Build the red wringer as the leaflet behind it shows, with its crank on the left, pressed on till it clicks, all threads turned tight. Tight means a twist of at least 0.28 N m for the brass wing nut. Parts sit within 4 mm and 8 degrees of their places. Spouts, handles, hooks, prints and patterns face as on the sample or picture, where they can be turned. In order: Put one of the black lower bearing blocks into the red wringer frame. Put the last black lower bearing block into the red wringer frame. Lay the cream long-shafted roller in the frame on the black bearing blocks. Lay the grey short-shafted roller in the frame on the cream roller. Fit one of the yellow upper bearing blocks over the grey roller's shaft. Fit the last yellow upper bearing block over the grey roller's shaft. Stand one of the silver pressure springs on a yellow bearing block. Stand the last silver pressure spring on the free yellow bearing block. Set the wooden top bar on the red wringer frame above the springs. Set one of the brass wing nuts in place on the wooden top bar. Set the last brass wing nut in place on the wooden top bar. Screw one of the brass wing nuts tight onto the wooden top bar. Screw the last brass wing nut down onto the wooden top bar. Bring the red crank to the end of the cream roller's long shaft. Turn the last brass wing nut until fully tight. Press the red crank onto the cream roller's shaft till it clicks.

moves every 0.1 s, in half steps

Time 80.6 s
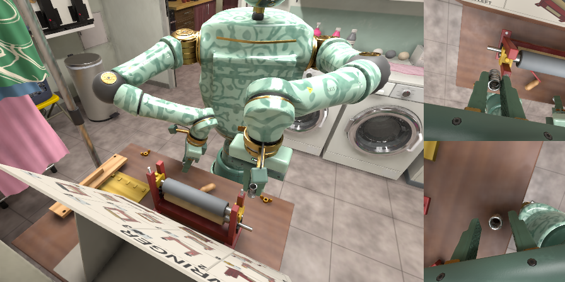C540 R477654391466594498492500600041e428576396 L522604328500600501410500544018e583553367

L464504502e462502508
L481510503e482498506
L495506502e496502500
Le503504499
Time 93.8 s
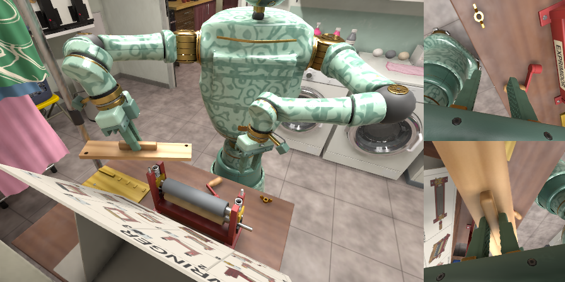C540 R457597355525597498499502600015e409557419 L531636371487599492416485448039e609570366

R612474456498560488500 L546510467513434495500e529496503
R615488453499556487500 L546516467514434493500
R608504454501546487500 L542518466512436492500
R587520463499528491500e542492450 L536518470508442492500
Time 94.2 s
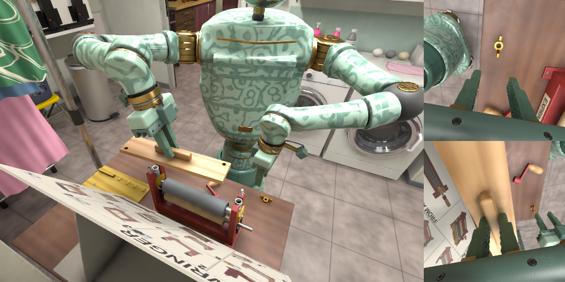C540 R482594345530594487540500592015e418554406 L541639363495600498452496412039e615569367

R561532473e533506462 L530518476505452493500
R534532486498500499500e522516474 L520516482504470495500
R515526495e509512489 L513512490502488496500
R504514500 L506506496
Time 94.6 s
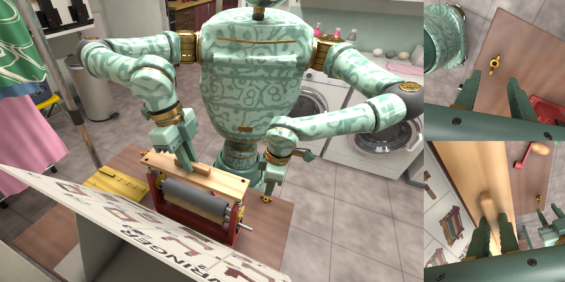C540 R490601341531594485543500590015e422556401 L546643359500600500475500403039e616569367

L503502499500500500500
hold
R500498500
L499498502
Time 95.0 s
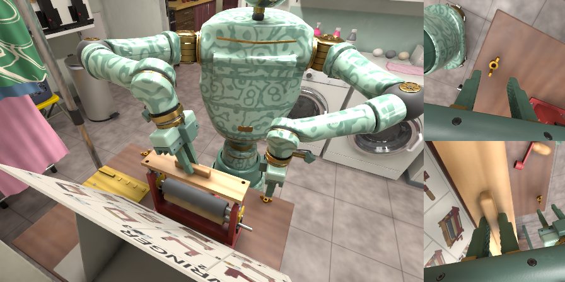C540 R491602341531594485543500590015e422556400 L546643358500600501475500403039e616570367

hold
hold
R499500502
R499508502504500502500
R499518502508500501500
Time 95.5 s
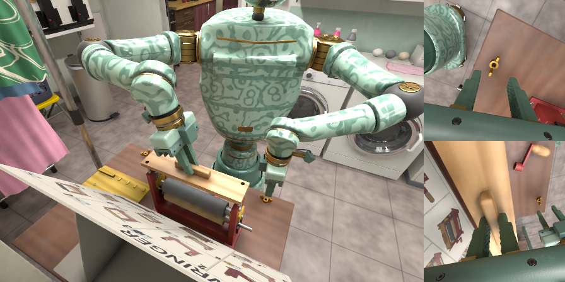C540 R490603341530594487543499590015e423556400 L546643359500600500475500403039e616570367

R502524501
R502524501
R501522503
R499520502
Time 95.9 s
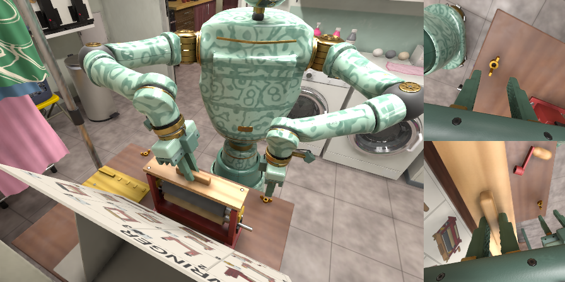C540 R491609341530595488543497590015e423559399 L546643359500600500475500403039e616570367

R499512502
hold
hold
hold
R500500500500500500516 L501514503
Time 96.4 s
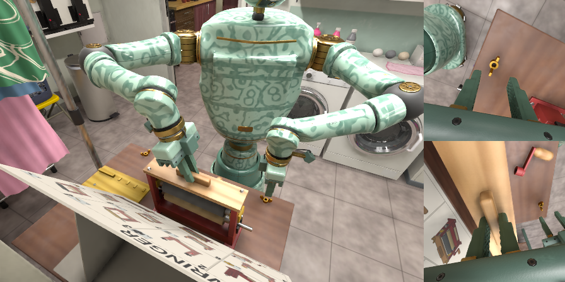C540 R491610341530595488543498590015e423560399 L546643359500600500475500403039e616570367

L501530503
L501550503
L502562501
L501552503
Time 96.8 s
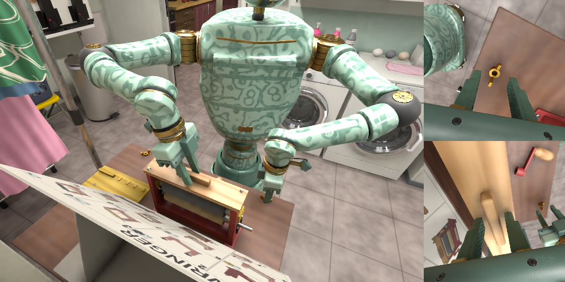C540 R490610341530595488543498590031e423560399 L546653359500600501475501403039e616576368

L499534502
L499516502
hold
hold
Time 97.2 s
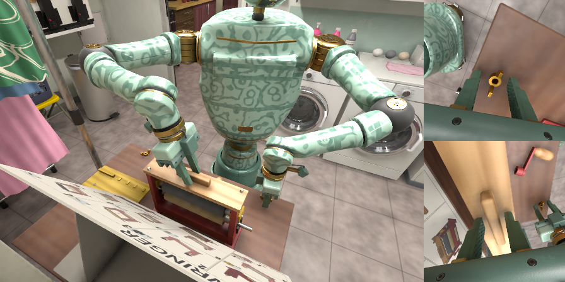C540 R490610341530595488543498590031e423560399 L546658359499600501475500403039e615580368

hold
R497486503 L500498500498498499461
R487470505
R470458516499498502500
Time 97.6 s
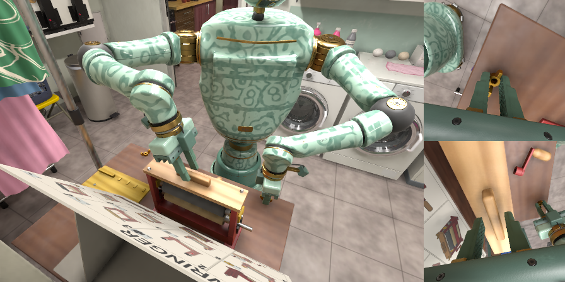C540 R489607341530595488543498590031e422558400 L546658359500600500476500403015e615579368

R450458527498492506500
R427472545498482510500
R411490563497474512500
R407510578498468514500
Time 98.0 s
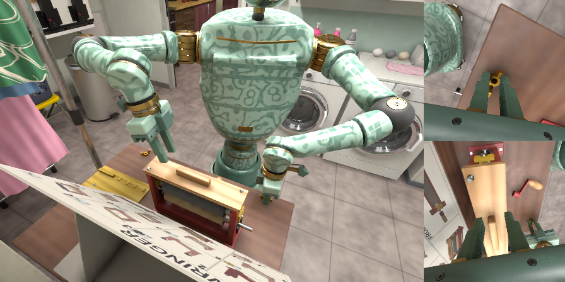C540 R472601353525596490529503596031e413556411 L546658359500600500476500403015e615579368

R409526588498466516500 L500496500
R418538592498466514500 L500484500
R423546596500466515508 L496466498500498500500
R429552598500466515500 L488436493500484500500
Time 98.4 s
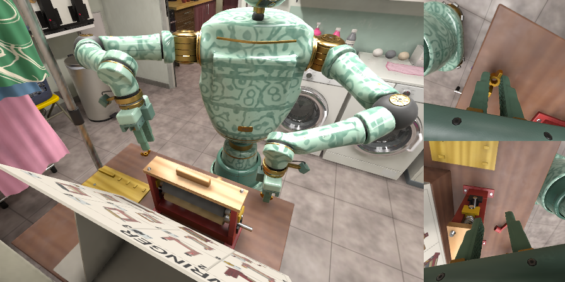C540 R456609370517598492507506600033e403561432 L546654359500600500477500403015e615577368

R436556601502466516500 L480410485500466500500
R443560600503466514500 L473396476500450500500
R448566600503466514500 L466388468500436500500
R455570598503466514500 L457390463502432501500
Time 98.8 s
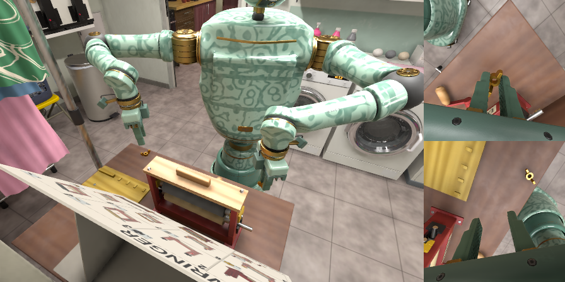C540 R443622391508600496481505598039e399566454 L540632354500600500513500401015e610561366

R460572596504468512500 L453392457500430500500
R469570580504476510500 L449400451500432500500
R477566564504486506500e507506555 L445406445500434500500
R488550540501494503500e506510533 L444426442500448500500
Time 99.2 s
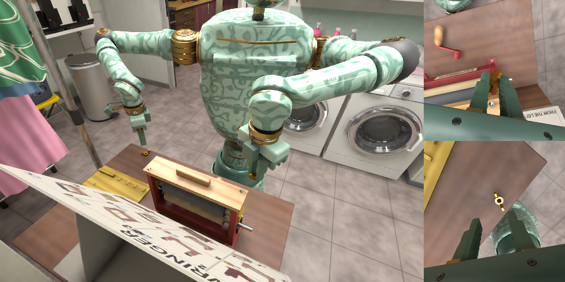C540 R436638409501600500463501593039e401566471 L529610343500600501561501421015e596545367

R497532518 L450444444497466501500
R500516506 L464470457497484501500
L477492471
L490500487
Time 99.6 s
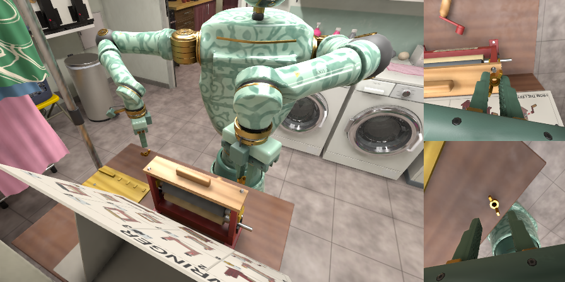C540 R435643412500600499462501592039e401567473 L520602334500600501573500431015e583544369

hold
L502500501
hold
hold
R496512500500498500500 L500510500
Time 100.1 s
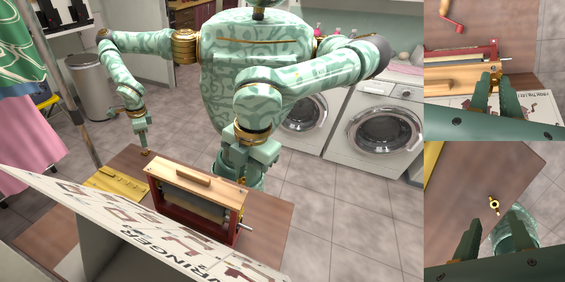C540 R435643412500600499462501593039e401567473 L520602333500600500572500431015e583544369

R494530500 L499522502
R496550500 L501530503499498502500
R497564501 L502530501
R502552501 L500524500
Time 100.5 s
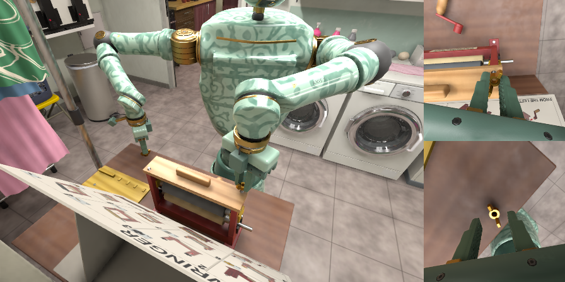C540 R434653412500600500461500592039e400568468 L520608333499600500573501432015e584547368

R502534501 L499516502500504500500
R499516502 L499506502500526500500
L500506500500550500500
R500498500 L499506502500576500500
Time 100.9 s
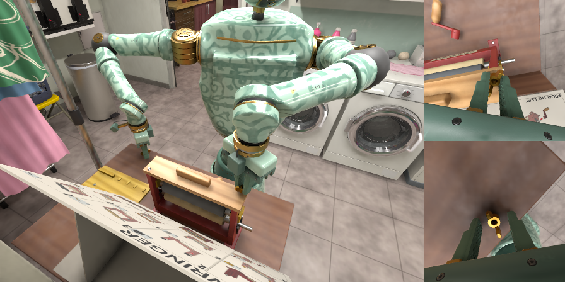C540 R434658412500600499461501592039e400568466 L520610333499600500559501419015e584550368

L499506502500598500500
L499506502500608500500e502526494
L499506502500604500500
L499506502500586500500
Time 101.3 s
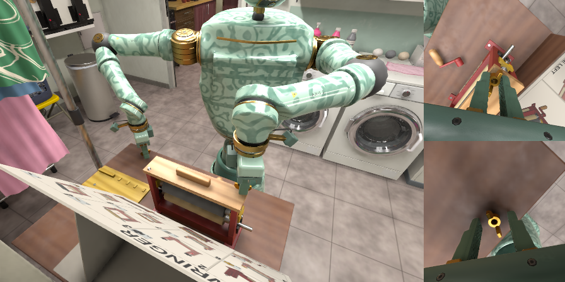C540 R434658412500600499461501592039e400568466 L520610333499600500487500401015e585555367

L499506502500566500500
L499506502500538500500
hold
hold
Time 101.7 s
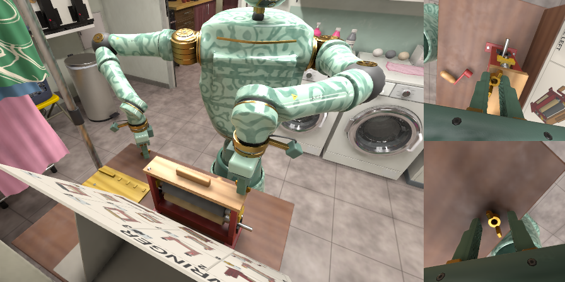C540 R434658412500600499461501592039e400568466 L520610333499600500458500409015e585557366

R500500500500500500462 L499506502500500500525
hold
hold
hold
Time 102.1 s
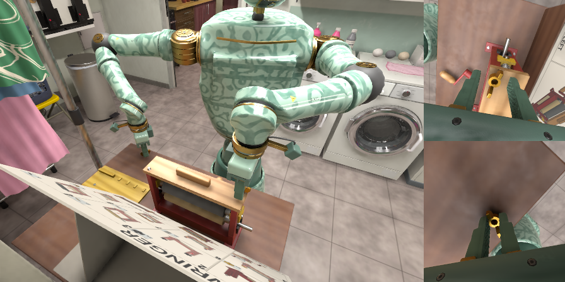C540 R434658412500600499461501592015e400568466 L519611333499600500458500409040e585558366

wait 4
L501498503
L499490508500502500500
R500496500 L494484515
R501484492 L488486523
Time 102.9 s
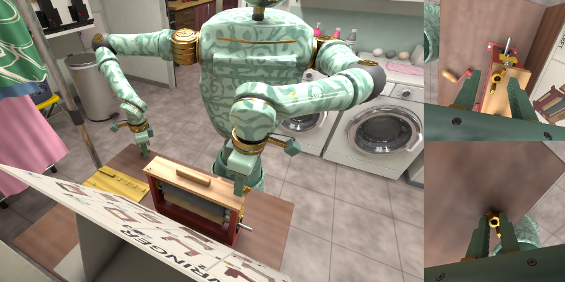C540 R434658411500600499461501592015e400568466 L519609335499600500457500410040e585557366

R500470478 L484494532500496500500
R503454451 L495498537500492500500
R505440422 L511500537500494500500
R510430402502496501500 L531500524500494500500
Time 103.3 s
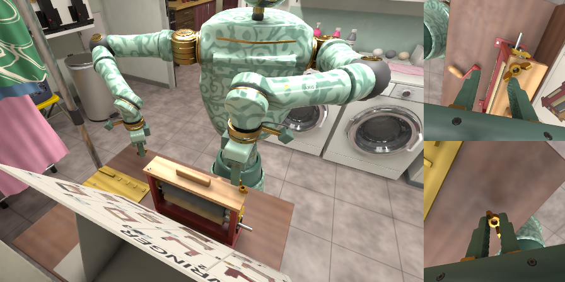C540 R435648401500600499461501592015e399568460 L518608342499600500460499408040e587555366

R515426396500490500500 L544500508500494500500
R521424394500480500500 L544498488502494501500
R525422398500470500500e515476402 L536498472503492499500
R533418401500466500500 L516500461501492498500
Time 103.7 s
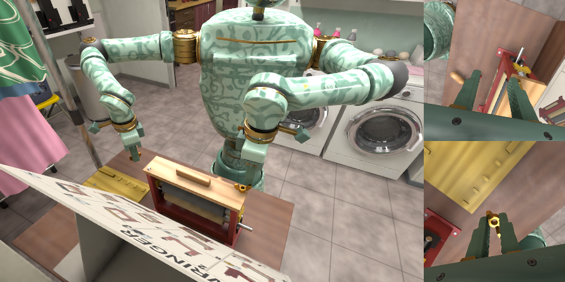C540 R439631378501600500448500585015e401566439 L526608340499600500465500406040e595554366

R537416405497466501500 L491502464500494500500
R543416412497464501500 L469500476498494499500
R551414419500466500500 L456500492498492499500
R556418434500472500500 L453498513498492499500
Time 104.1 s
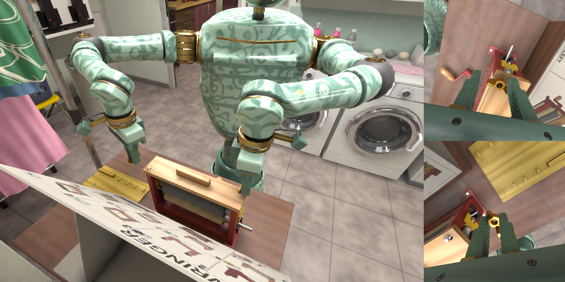C540 R449612358500600500427500569015e409558419 L521609335500600500470500405040e587555366

R556428448498480499500 L459498531500494500500
R549450466498488499500 L481498540499494502500
R538476481 L507500540499494502500
R525496491 L529500529500494500500
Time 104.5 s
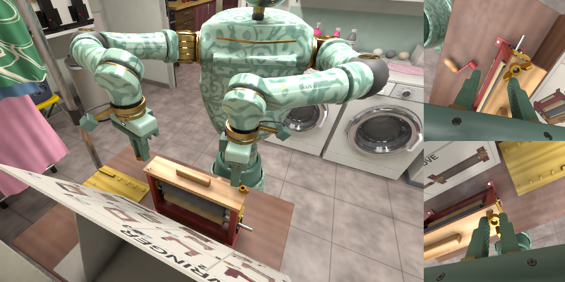C540 R459601349500600500421500561015e416552408 L517609342499600500475500403040e586554367

R513508499 L542498513500494500500
R504508502 L544498492500494500500
L539500475502494501500
L519500465503492499500
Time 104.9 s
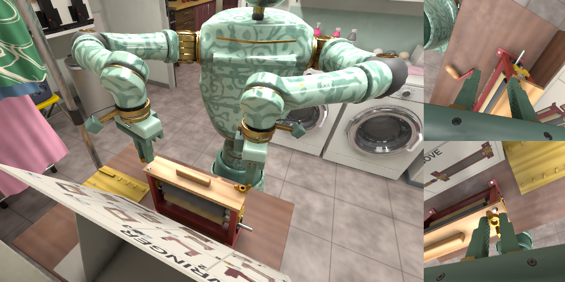C540 R461602349500600500421500561015e417553407 L525609341499600500479500402040e595553366

L494500463501492498500
L470500472498494499500
R499500502 L453500487498494499500
L451498508498494499500
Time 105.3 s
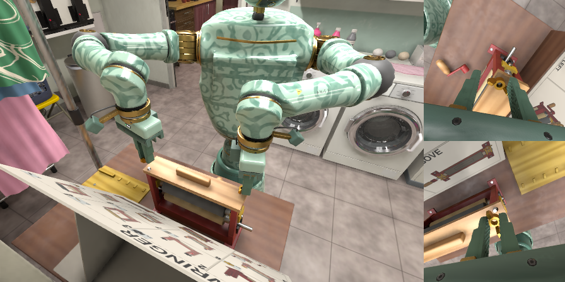C540 R461602349500600500421500561015e417553407 L521609335500600500485500401040e586554367

L459498526499494502500
L478498536499494502500
L503500540500494500500
L526500532500494500500
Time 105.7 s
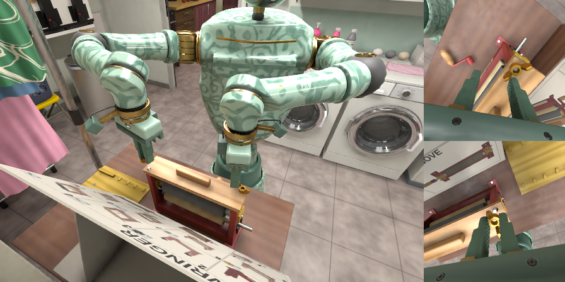C540 R461602349500600500421500561015e417553407 L516609342500600500489500401040e584553367

L542500518500494500500
L547500496500494500500
L542500478500492500500
L520500467502492501500
